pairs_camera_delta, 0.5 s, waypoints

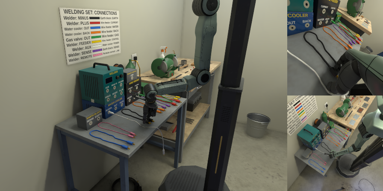R 19 165 1339, -19 95 25, 34 -17 93, 35, tips 20 19 149, 20 93 150, 8 53 90, -13 48 80. Base. Camera 1480, 0 -93 -37

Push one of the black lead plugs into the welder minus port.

position x=+17 y=-7 z=+12 rotation rx=-0.1 ry=+0.0 rz=+0.0 grip=+1 thumb thumb_x=+0 thumb_y=-1 thumb_z=+0 index index_x=+0 index_y=+1 index_z=+0 middle middle_x=+0 middle_y=+0 middle_z=+0 ring ring_x=+0 ring_y=+0 ring_z=+1 | base forward=+0 left=+0 turn_left=+0.0
